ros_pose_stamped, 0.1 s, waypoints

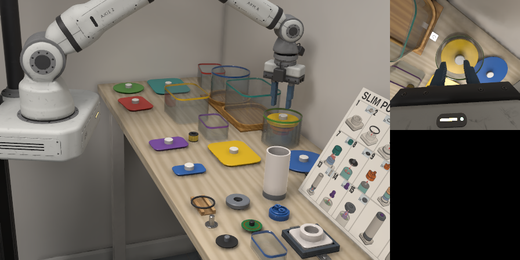R 719 139 123, 0 0 -100, 87 -50 0, 35. Base. Camera 491 -1417 671, -1 92 -38, 100 3 4
pose: {position: {x: 0.7190, y: 0.1389, z: 0.1231}, orientation: {x: 0.865, y: 0.502, z: 0.000, w: 0.000}}
gripper: {position: 0.0354}
base: {forward: 0.0000, left: 0.0000, turn_left: 0.000}

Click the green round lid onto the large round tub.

pose: {position: {x: 0.7033, y: 0.1510, z: 0.1359}, orientation: {x: 0.867, y: 0.499, z: 0.000, w: 0.001}}
base: {forward: 0.0001, left: 0.0000, turn_left: -0.001}
